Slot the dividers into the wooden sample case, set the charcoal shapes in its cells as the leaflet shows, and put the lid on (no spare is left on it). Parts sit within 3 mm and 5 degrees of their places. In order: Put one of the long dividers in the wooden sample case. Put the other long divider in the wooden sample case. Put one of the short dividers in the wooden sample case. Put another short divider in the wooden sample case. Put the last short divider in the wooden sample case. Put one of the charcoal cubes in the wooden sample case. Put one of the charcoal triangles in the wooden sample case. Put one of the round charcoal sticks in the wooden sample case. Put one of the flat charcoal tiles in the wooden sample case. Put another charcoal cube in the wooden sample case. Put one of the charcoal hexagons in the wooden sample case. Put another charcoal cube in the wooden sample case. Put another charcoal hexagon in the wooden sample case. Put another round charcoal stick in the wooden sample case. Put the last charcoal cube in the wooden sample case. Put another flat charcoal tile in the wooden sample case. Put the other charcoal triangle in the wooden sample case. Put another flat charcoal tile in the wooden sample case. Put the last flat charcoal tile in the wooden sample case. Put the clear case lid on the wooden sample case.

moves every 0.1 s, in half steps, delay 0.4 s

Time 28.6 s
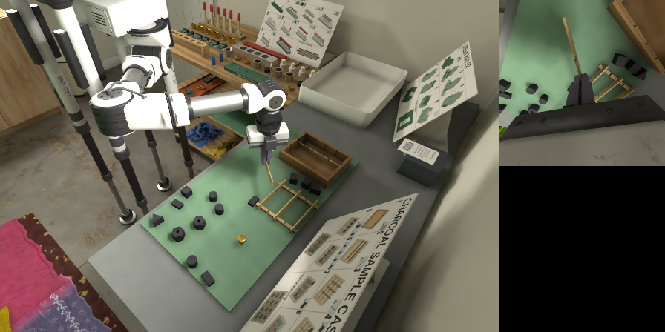C547 R517654407501600497598500520002e429595386

R588508544500462498500
R579518539499466498500
R564528532499470498500
R544534523498476500500
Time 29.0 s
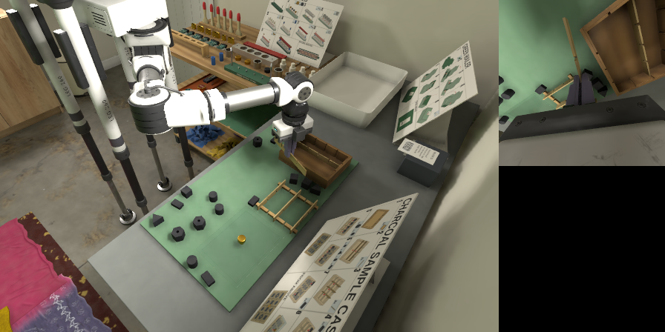C547 R536654416502600496588500547002e449596389

R526532512500484500500
R511518505
R502506500500498498500
hold
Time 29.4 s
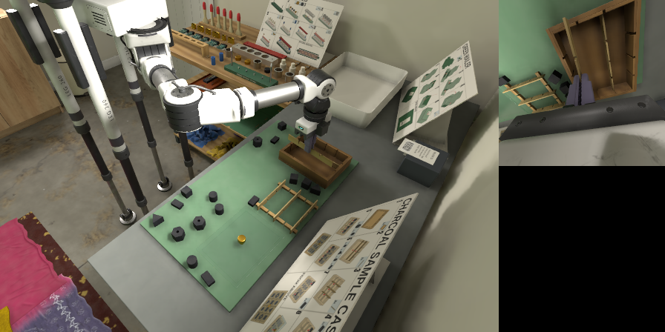C547 R552658424504600496574500567002e465599395

hold
R500502500500502500500
R498504500
R498506500
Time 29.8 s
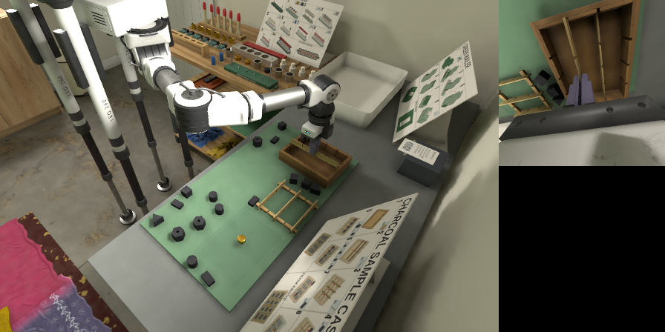C547 R556662426504600497569500572002e468601397

R500508500
R500510500
R500508500
R500504500
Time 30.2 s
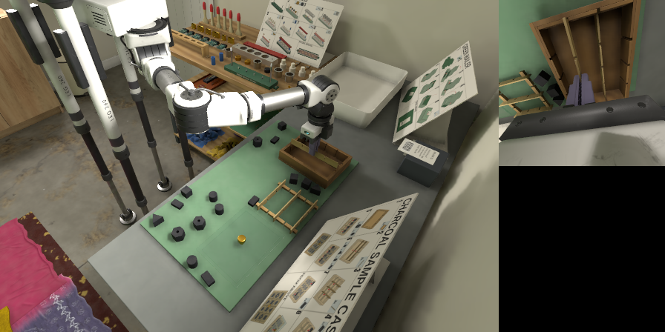C547 R556662426504600497570499572002e467601396

R500502500
hold
hold
R498500501
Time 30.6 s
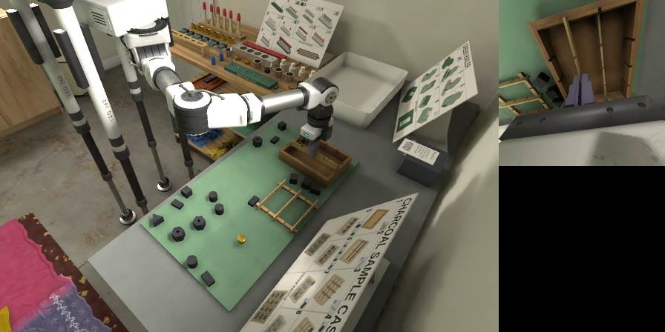C547 R555664426504600497570499572002e467602396

R497502503
R499504504501500502500
R500506502503500505500
R500506502505500505500
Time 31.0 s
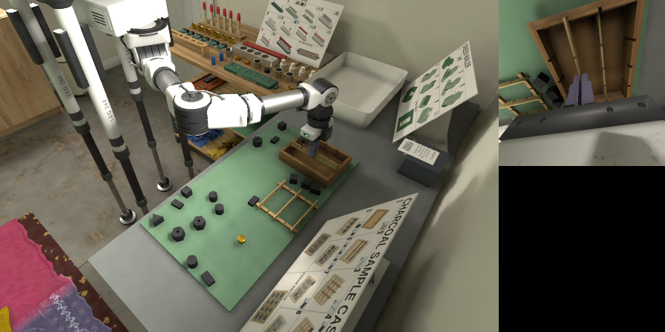C547 R555665426504600497570499572002e467602396

R500506502505500505500
hold
hold
hold
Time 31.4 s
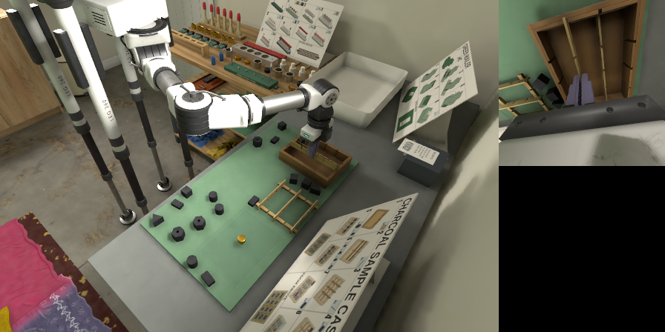C547 R555665426502600498570500572002e468603397

R500508500502500500500
R500516500
R500522500
R500524500
R500524500
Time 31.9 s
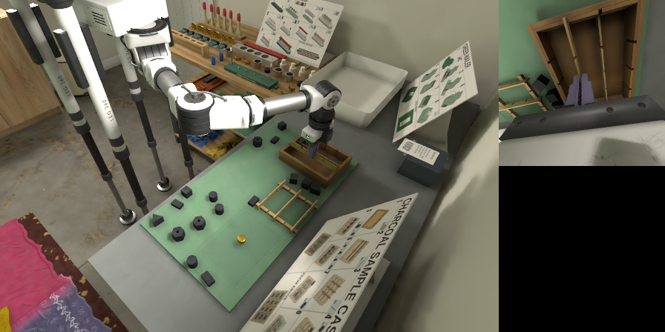C547 R555666426501600500570500572002e469604397

R500522500
R500518500
R500514500
hold
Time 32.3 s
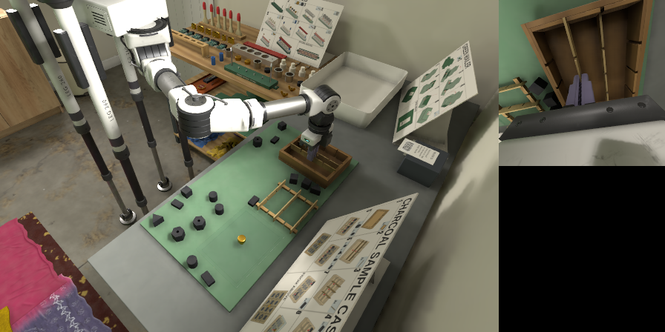C547 R555670426500600501570499572002e469606397

hold
R500502500500500500511
hold
hold
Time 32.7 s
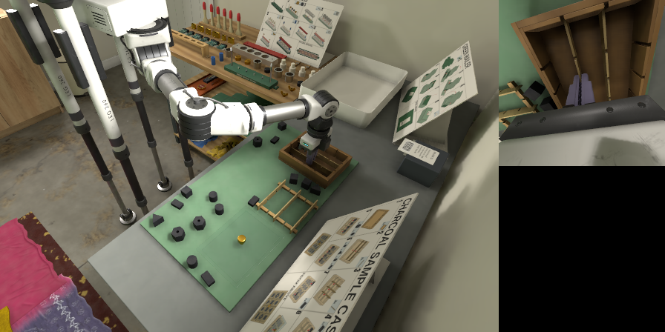C547 R555674426500600500570499572002e469608397

hold
hold
hold
hold
hold
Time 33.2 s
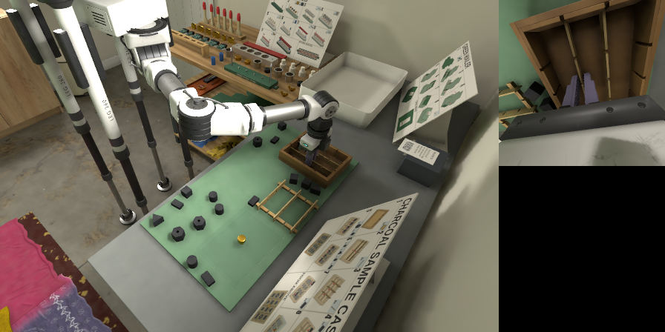C547 R555674426500600500570499572013e469608397

R500486500
R500472500
R502458500
R500454498500504500500
R495454488500516500500
R489460479500530500500
R483470467500538500500
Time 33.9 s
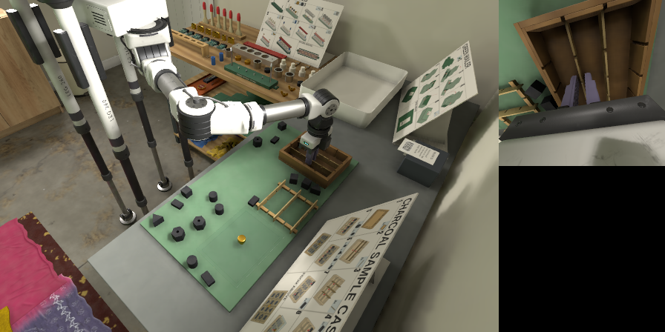C547 R555671426501600500570499572013e469606397

R480478462500540500500
R479486460500540500500
R479490458500540500500
R480494456500540500500
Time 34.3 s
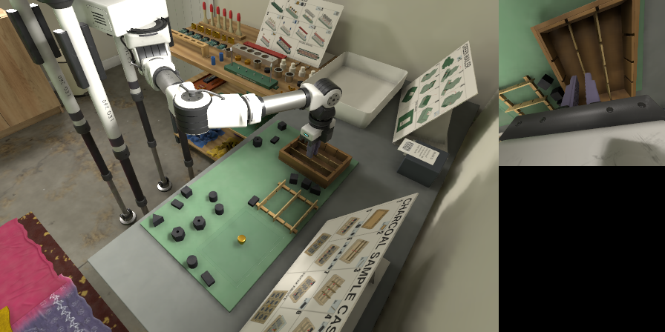C547 R554662424501600500577499564013e467602396

R478496456500540500500
R478498456500540500500
R478500456500540500500
R478502456500540500500
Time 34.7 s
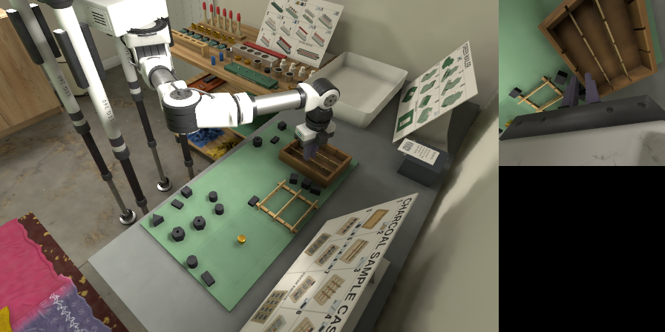C547 R550659417501600500592499540013e461599394

R477502458500540500500
R478500456500540500500
R478500456500540500500
R478500456502540500500e475504492
